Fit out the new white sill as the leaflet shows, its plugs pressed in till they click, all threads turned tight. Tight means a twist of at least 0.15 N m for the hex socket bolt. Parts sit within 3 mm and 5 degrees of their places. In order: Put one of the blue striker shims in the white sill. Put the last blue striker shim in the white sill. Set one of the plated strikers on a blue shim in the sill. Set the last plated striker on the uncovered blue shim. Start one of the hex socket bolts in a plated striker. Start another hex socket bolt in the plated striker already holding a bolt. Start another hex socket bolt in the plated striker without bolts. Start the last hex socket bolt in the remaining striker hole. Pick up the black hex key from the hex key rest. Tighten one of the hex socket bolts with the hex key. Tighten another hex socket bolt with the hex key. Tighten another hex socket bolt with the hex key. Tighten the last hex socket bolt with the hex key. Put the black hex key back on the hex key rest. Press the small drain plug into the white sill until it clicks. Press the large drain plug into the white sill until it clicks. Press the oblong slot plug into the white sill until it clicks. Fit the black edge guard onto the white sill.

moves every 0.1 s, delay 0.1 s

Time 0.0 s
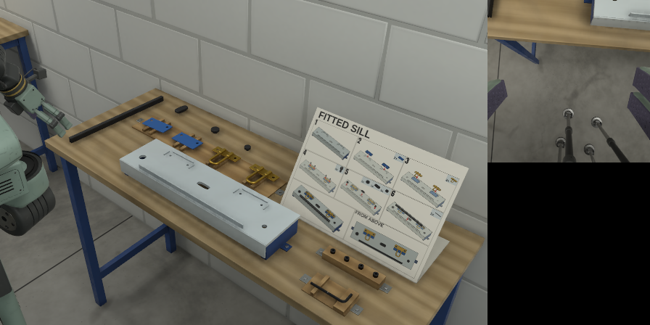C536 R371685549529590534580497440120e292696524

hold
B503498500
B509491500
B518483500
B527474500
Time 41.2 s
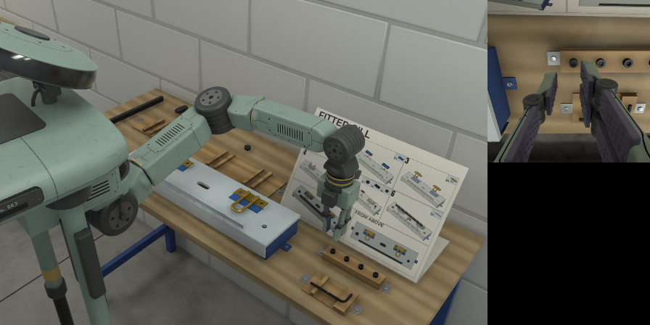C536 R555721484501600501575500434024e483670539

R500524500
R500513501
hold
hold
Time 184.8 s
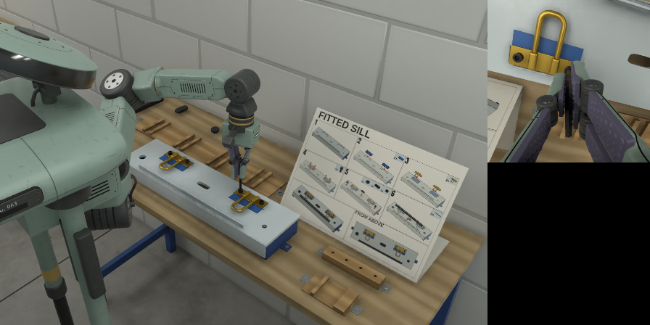C536 R497709529497600494415500553005e418670566

R499501502500559500500e506500500
R499501502500559500500e504498499
R500501502500552500500e504503501
R500501501500544499500
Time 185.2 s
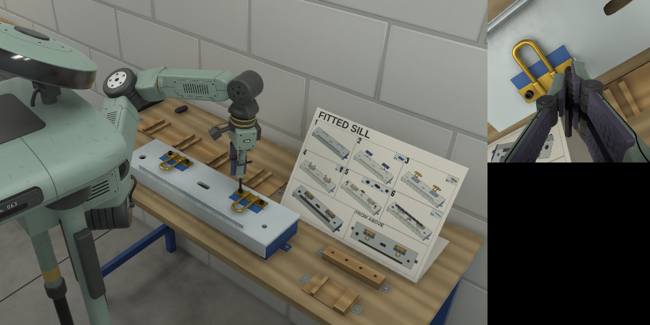C536 R497710529493600499481500598005e420669566

R500501501500530499500
R501500500499518500500
R501496500500508500500
R500492499500500500500
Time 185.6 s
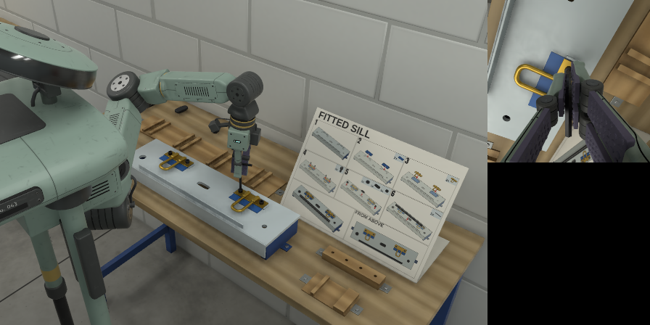C536 R497710530494600502528500596005e422673567

R500492499500485499500e495487496
R500495499500469500500
R500497499500455500500
R500497499499446500500
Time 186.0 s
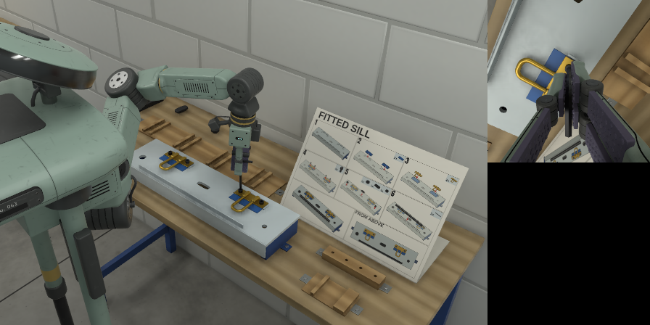C536 R497707530493600501510500600005e421668566

R500497499500442500500e487481492
R501497498500442500500e489484493
R501497498500441500500e490491495
R501497498500441500500e493500500
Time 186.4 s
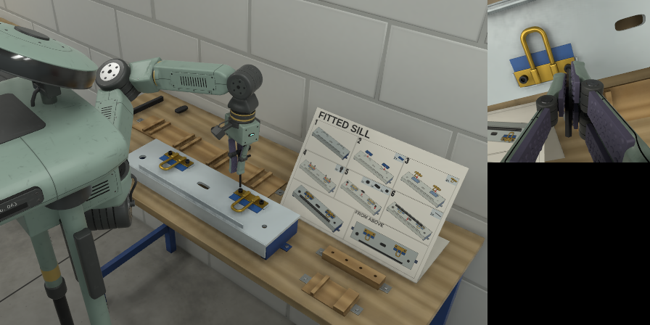C536 R497706529495600496435500576005e417661563

R502497500500441500500e494503501
R503497500500441500500e495503501
R502498500500442500500e495502500
R502497500500441500500e496503501
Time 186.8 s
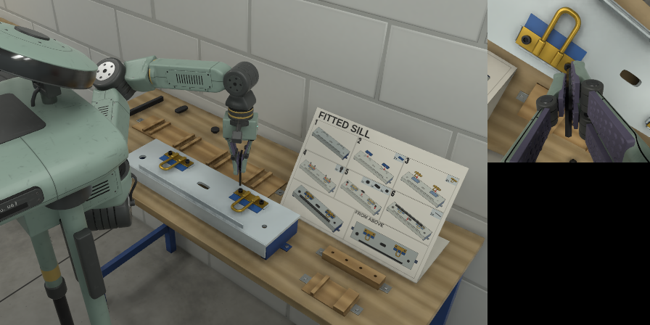C536 R498705529500600493400500503005e414661562

R502497501500441500500e497505502
R501497501500442500500e497501500
R501497501500442500500e497496498
R501497502500440500500e499497499
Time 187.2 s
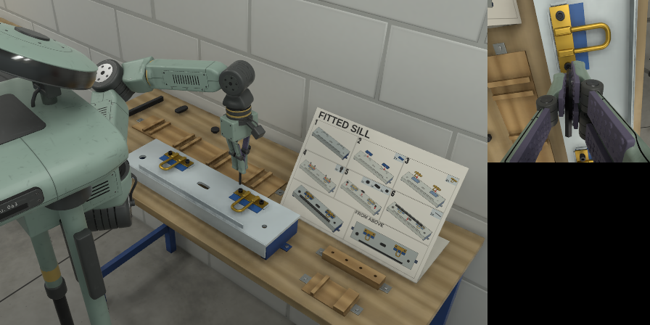C536 R498704529505600496431500428005e413662563

R501497502500441500500e502502501
R500497502500441500500e501499500
R500497502500440500500e502495498
R499497502500441500500e503495498
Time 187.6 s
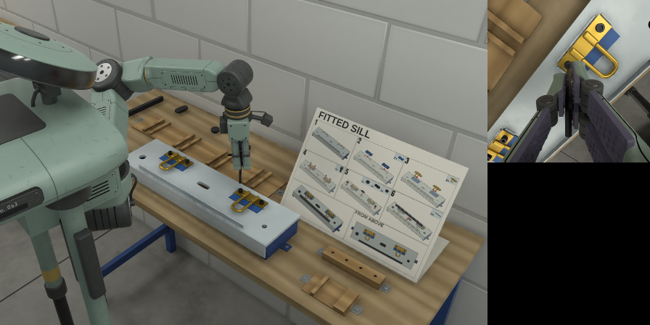C536 R499702530507600501509500400005e413661562

R499497501500442500500e505495498
R499497501500442500500e504493497
R499497501500440500500e504491496
R498498501499443500500e505495498
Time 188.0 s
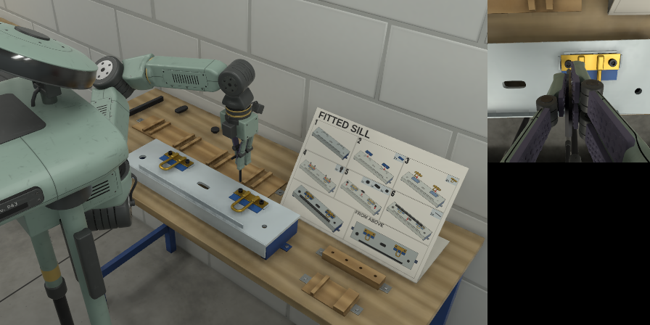C536 R498701530505600505574500432005e414658561

R498497501500448500500e505496499
R499498500500456500500e505499500
R499498500500469500500
R499499500500482500500
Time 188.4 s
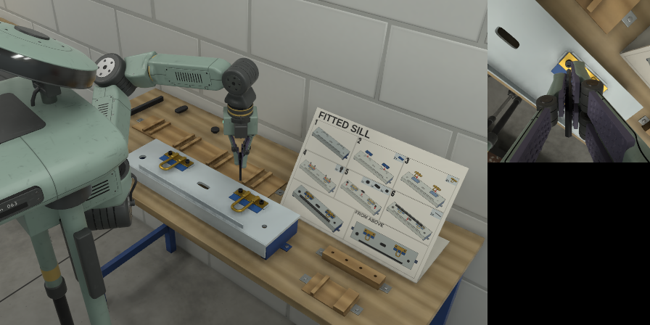C536 R498700530500600507599500510005e416656561

R499500500500492500500
hold
hold
hold
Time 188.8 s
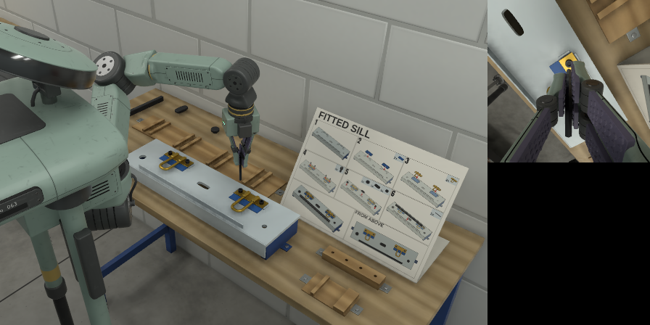C536 R497700530499600507596500527005e416655560

R500507500e501506503
R501514501
R501519501
R500517501500501500500
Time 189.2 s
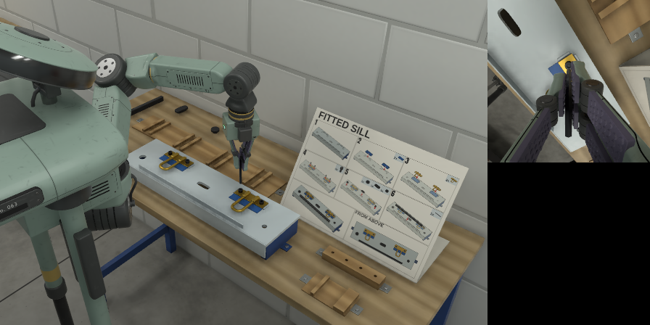C536 R498704531498600507596500526005e416657561

R499515500
R500511500
hold
hold
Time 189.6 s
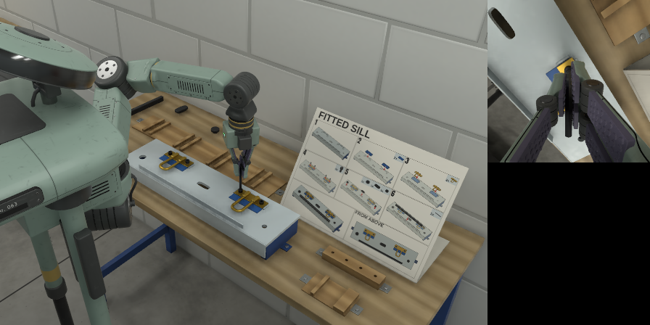C536 R498709531498600507597500525005e416659562

R500500500
hold
R500500500500502500500
R501500500501515500500
R501499499501530500500
R502499499501545500500
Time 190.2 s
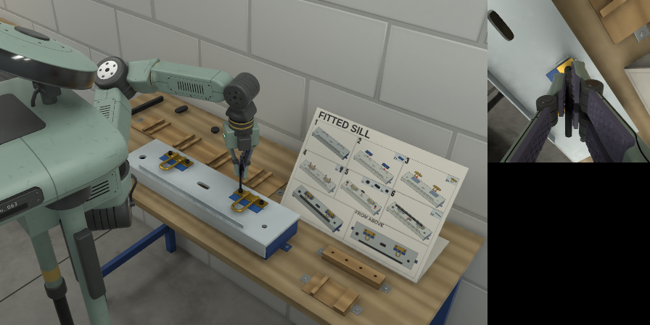C536 R498710531499600507598500518005e416660562

R502500499500554500500e505531513
R502500499499558500500e500523509
R502500499499559500500e497515505
R501500498500558499500e493505501
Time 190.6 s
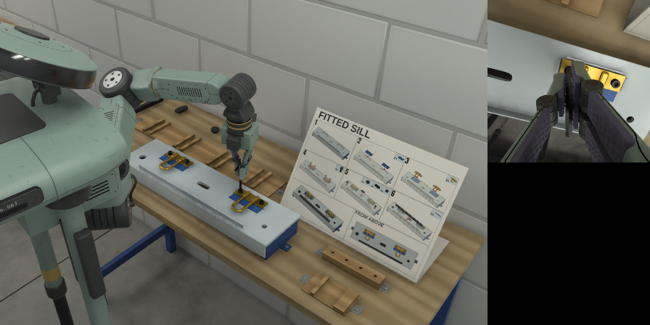C536 R498709530504600507586500448005e417669566

R501500498500559499500e496506501
R501500498500560499500e496505501
R501500498500558500500e497504501
R500500498500558500500e500507502
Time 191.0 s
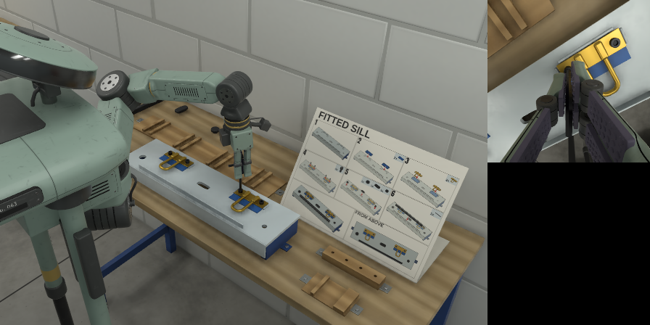C536 R499710530508600502529500404005e415672567

R499500498500558500500e500504501
R499500498499560500500e500500500
R499500498499559500500e502500500
R498500498500558499500e503498499
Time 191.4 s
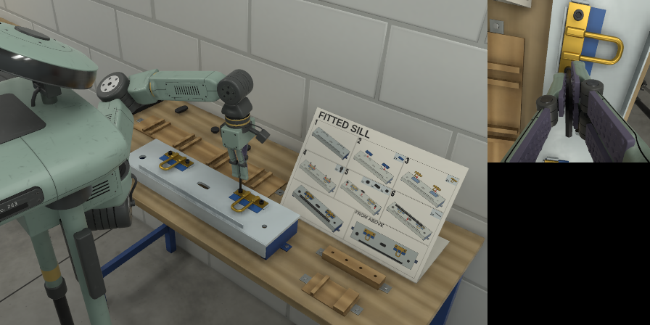C536 R499710529506600495439500421005e415673567

R498500499500559499500e502496499
R498500499500559500500e505495499
R498500500500559500500e507496499
R498500500500560500500e508496499
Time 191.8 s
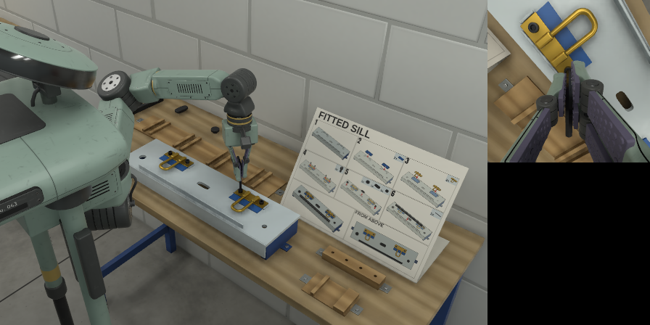C536 R498710529501600492400500491005e416672567

R498500500500559500500e508499500
R499500501500558500500e506494498
R499500501500559500500e504491497
R499500502500560500500e505496499
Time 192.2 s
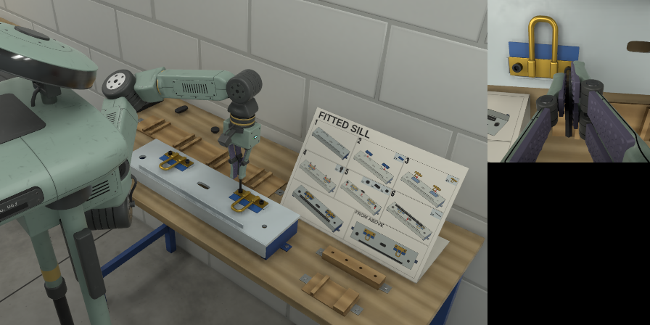C536 R497710529495600494420500560005e419670566

R499500502500558499500e507506502
R500500502499551500500e504501500
R500500501500543500500
R500500501500531500500e503503501
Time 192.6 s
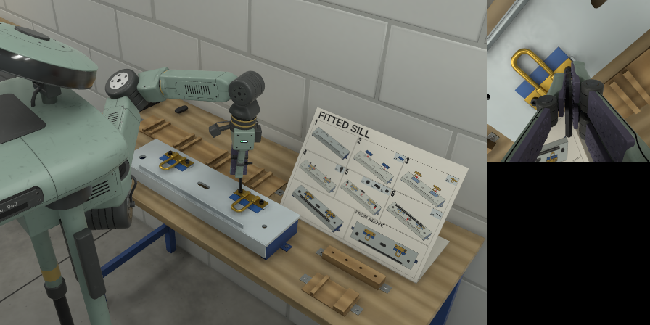C536 R497710530492600500499500600005e422670566

R500500500500519500500
R500496500500508500500
R500492500500500500500
R500492499500485500500
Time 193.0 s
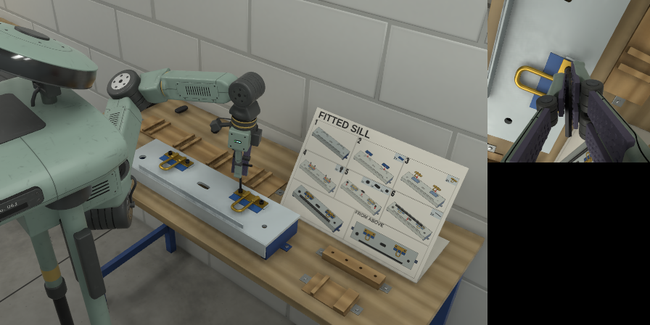C536 R497710530492600502529500596005e423671567

R500496499500469500500
R500497499500454500500
R500497499500446500500
R500497498500442500500
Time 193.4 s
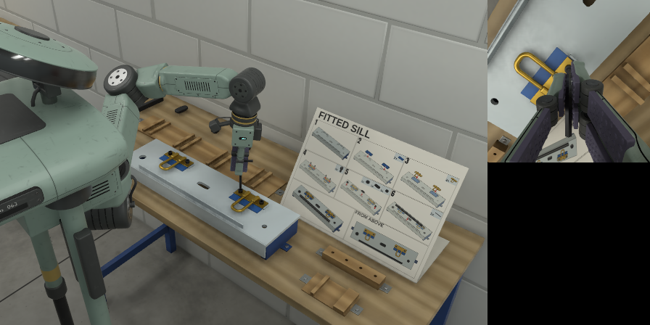C536 R497707530492600500492500600005e421666565

R501497498500442500500e489489495
R501497499500442500500e491496498
R502497499499441500500e492502500
R502497499500442500500e493504501
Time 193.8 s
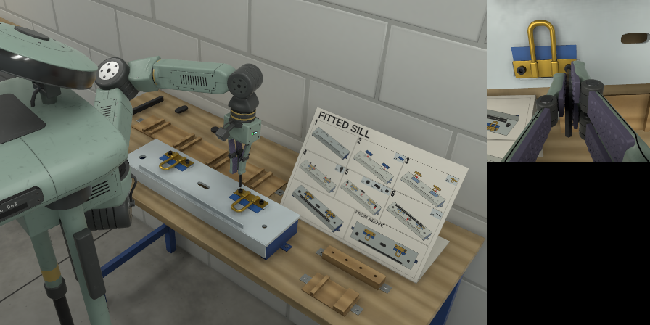C536 R497706529495600494420500561005e416660562

R502497499500441500500e494507503
R502497500500440500500e493502501
R502497501500440500500e493500500
R502497501500440500500e494501500
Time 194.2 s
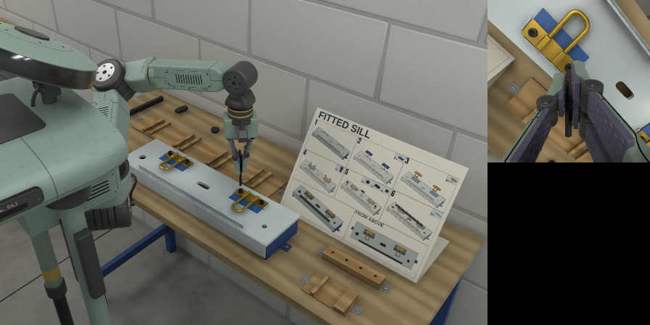C536 R498705529501600492402500482005e413661563

R501497501500441500500e497504501
R501497501500442500500e497499499
R501497502500441500500e499497498
R501497502500441500500e501499500
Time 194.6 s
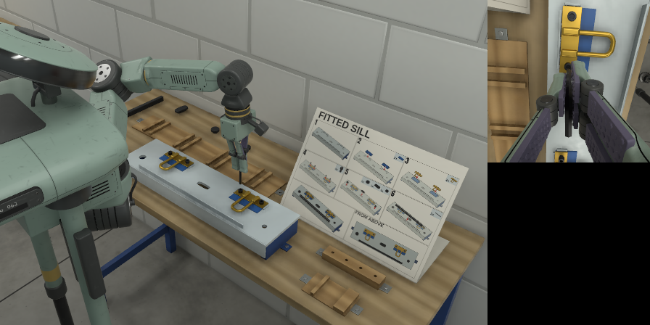C536 R498703529507600495440500420005e412662563

R500497502500440500500e503499500
R500497502500441500500e503493497
R499497501500442500500e504493497
R499497501500442500500e506495498
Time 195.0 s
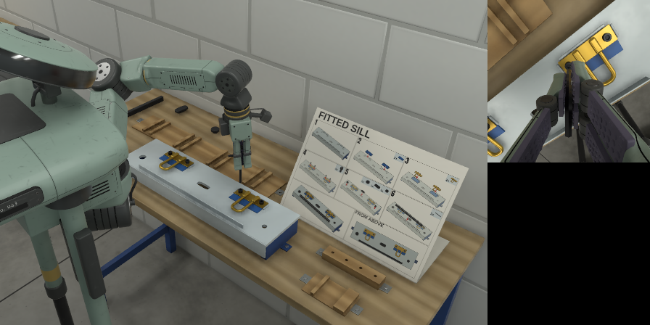C536 R499702530508600503530500405005e412660562

R499497502499440500500e506493497
R498498502499441500500e509496498
R498497501500442500500e507495498
R499497500500449500500e508499500
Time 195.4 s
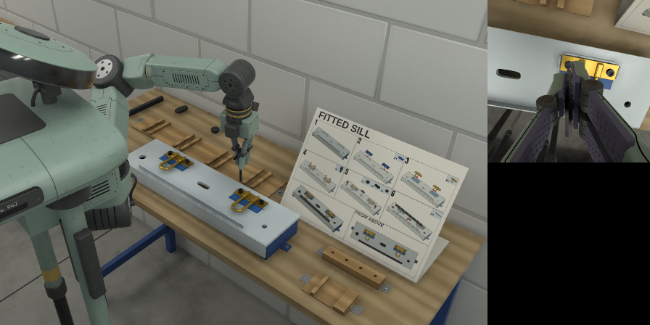C536 R498701531504600507591500459005e414658561

R499498500500457501500
R499499500500470500500e501492496
R499499500500482500500e502500500
R499499500500492500500
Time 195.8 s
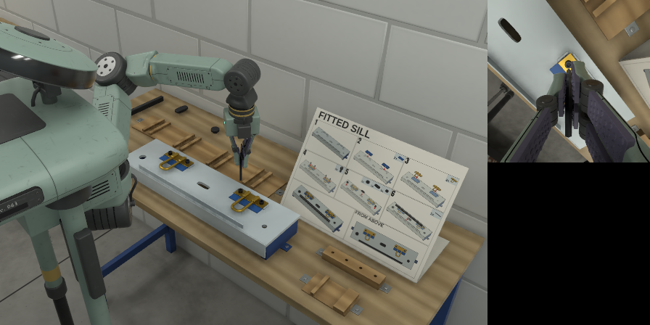C536 R498700531498600508598500520005e416655560

R500500500
hold
hold
R500508500
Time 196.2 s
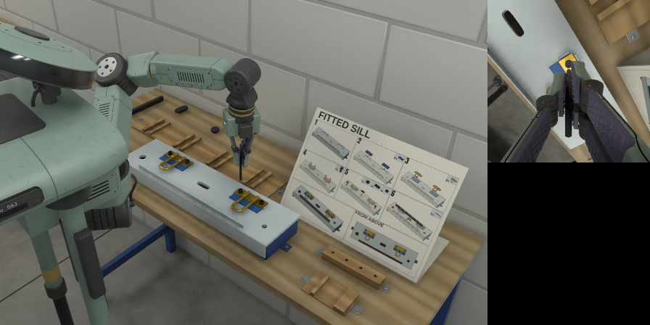C536 R498700530498600508596500527005e417656560

R500515500
R500519501
R500518500
R499516500e499510505
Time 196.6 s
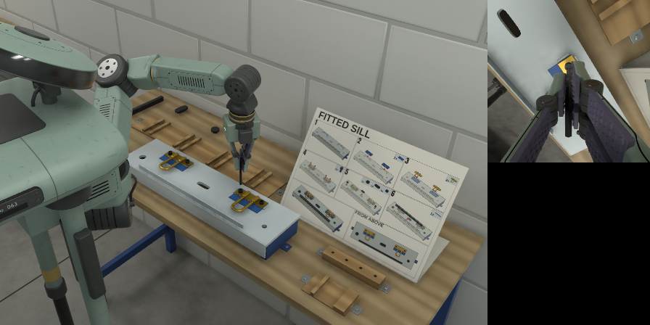C536 R498704531498600508596500527005e417657561

R500511500
R500506500
hold
hold
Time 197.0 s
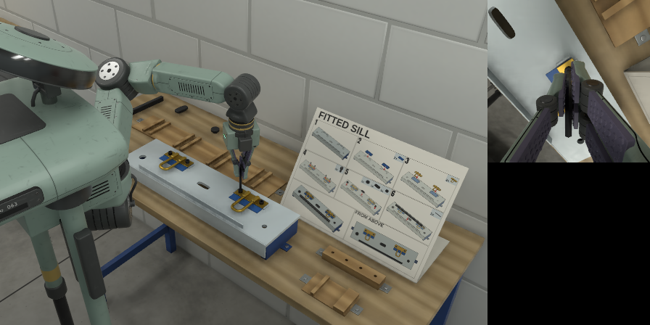C536 R497710531498600508596500527005e417660562

R501500500500514500500
R501500499500529500500
R502500499500542500500
R502500499500548500500
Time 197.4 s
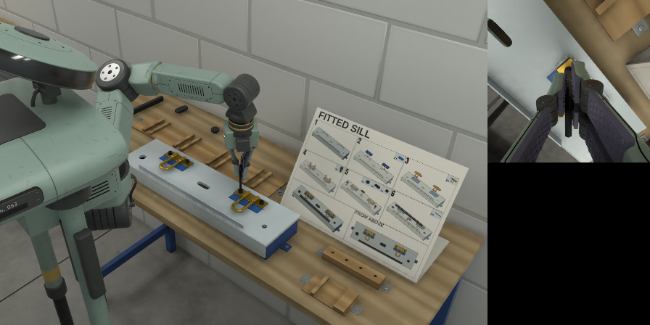C536 R498710531499600509600500507005e417663564

R502500499500552500500e499519507
R501500499500553500500e496514505
R501500499499553500500e493509503
R501500498499552500500e494507502
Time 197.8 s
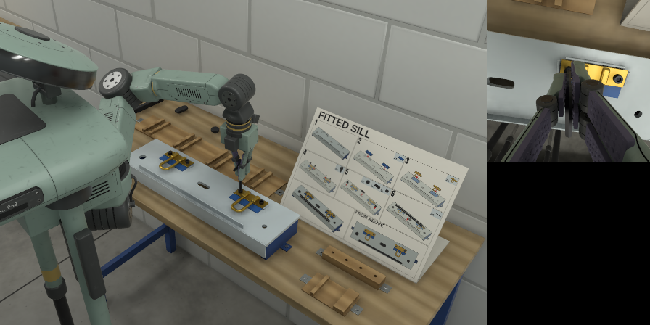C536 R498710530505600508580500440005e417670566

R501500498499553500500e495505501
R501500498500553500500e497507502
R500500498500548500500e498507502
R500500498500545499500e497504501
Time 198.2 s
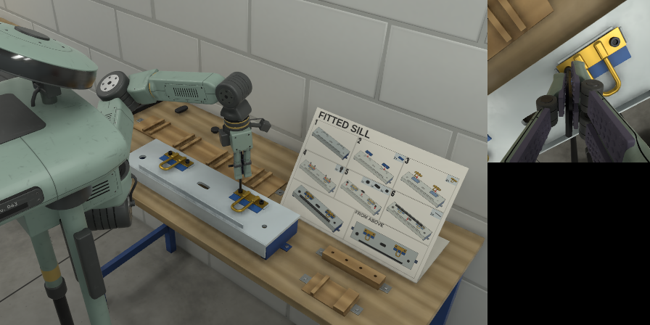C536 R499710530508600502518500402005e415673567

R500500498499539500500e498505502
R500500499499534500500e497497499
R500500499499530500500
R499500499500526499500
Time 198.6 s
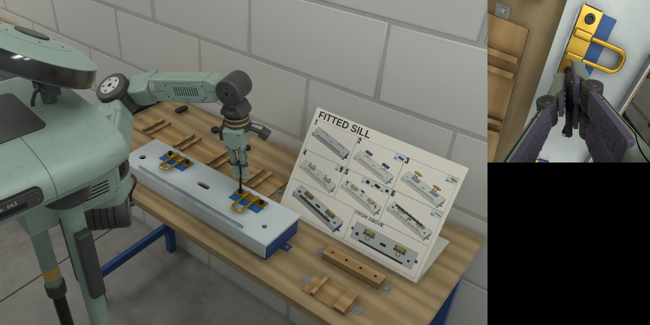C536 R499710529508600497467500406005e415673567

R499500498500525500500e503506502
R500500499500524500500e498493498
R500500499499524500500
R499500499499524500500e502503501
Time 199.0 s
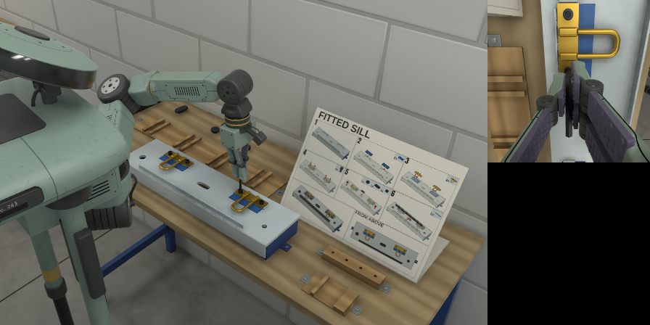C536 R498710529507600495434500425005e415674567

R499500499500524500500e500496499
R499500499500524500500e500494498
R500500500500494500500e501503501
hold
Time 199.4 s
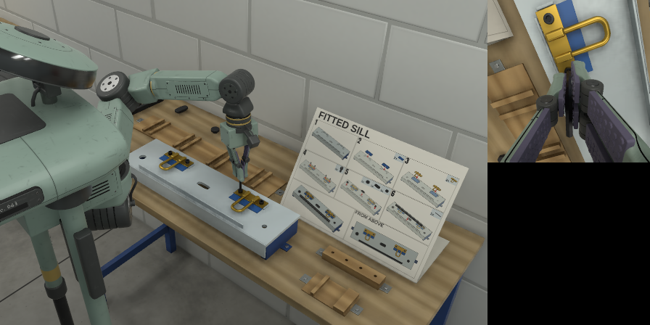C536 R498710529504600493411501455005e415672567

hold
hold
hold
R499500500500510500500e501501500
